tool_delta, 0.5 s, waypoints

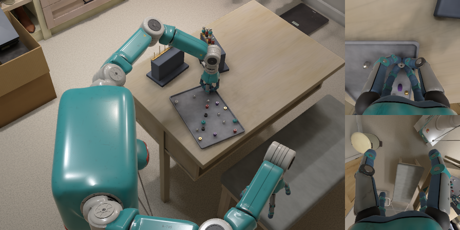R 303 1213 640, 0 100 0, -8 0 100, 126, tips 0 -73 123, 72 0 123, 0 72 123, -72 0 123. L 184 1495 1327, 0 100 -1, 32 1 95, 11, tips 0 9 123, 12 0 123, 0 -15 123, -11 0 123. Base. Camera 1514, 1 79 62, 100 -1 0

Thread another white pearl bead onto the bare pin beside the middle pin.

R500500500t500500500m500500500r500500500 L516494436500500494489t500491495i487500493m500514492r513500493 B500500500
